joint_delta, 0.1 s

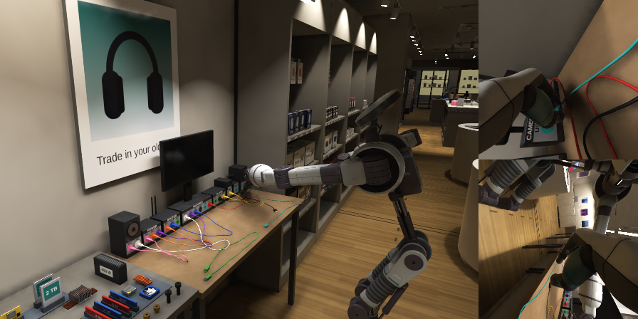R joints 98 104 -101 129 149 -47 -151, 418 -343 138, 61 44 -66, -50 86 12, 16, tips 21 33 153, 23 84 155, 9 54 92. L joints 97 -5 -91 37 85 -23 -51, 989 -244 36, 59 2 -81, -18 98 -11, 2, tips 20 -41 153, 24 -73 155, 9 -54 82. Torso joints 487. Base. Camera -138 1760 835, 49 -84 -24, -86 -50 1

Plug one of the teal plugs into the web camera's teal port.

R500499499499500500499501t500500500i500500500m500500500 L515562449619375561609498t503485496i502514496m500499497 B500500500
